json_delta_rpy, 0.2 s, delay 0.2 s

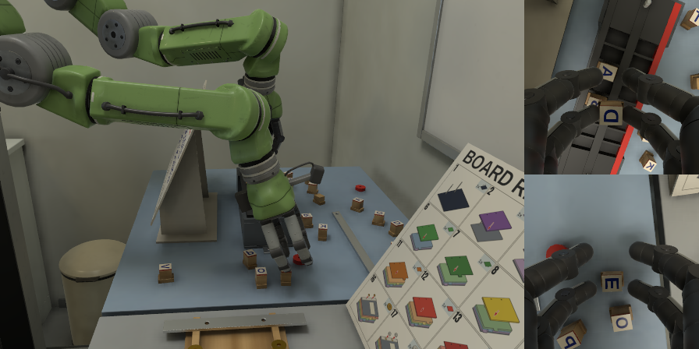R 535 -262 55, 37 -4 -93, -11 -99 0, 28, tips 18 -22 146, 18 22 146, -18 22 146, -18 -22 146. L 494 9 144, -1 28 -96, 95 29 7, 14, tips 18 15 147, 18 -15 146, -18 -16 147, -18 16 147. Base. Camera 405 -883 434, 11 93 -36, 99 -11 2

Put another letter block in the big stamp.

{"right": {"position": {"x": -0.3, "y": 0.4, "z": 0.3}}, "left": {"position": {"x": -2.6, "y": 19.0, "z": -11.4}, "rotation": {"roll": 1.7, "pitch": 0.0, "yaw": -4.2}, "middle": {"middle_x": 0.0, "middle_y": 1.1, "middle_z": -0.7}}}
